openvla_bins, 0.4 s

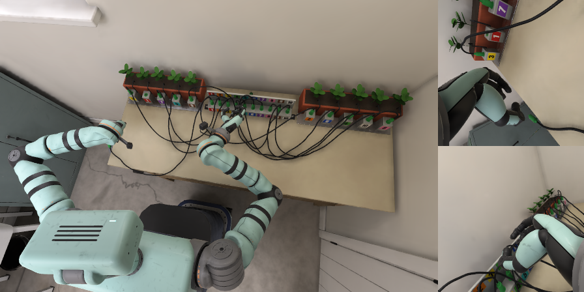R 48 -146 810, -8 -80 59, 97 -19 -13, 11, tips 14 23 90, 14 56 91, 5 36 62. L -429 -47 947, -40 44 80, -11 85 -52, 13, tips 14 -21 91, 14 -57 91, 5 -36 62. Base. Camera 940, -10 -27 -96

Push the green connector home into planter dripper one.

128 128 128 128 128 128 35 128 128 128 128 128 128 128 128 128 110 118 136 142 151 122 32 128 126 128 128 130 128 128 128 129 128 128 128
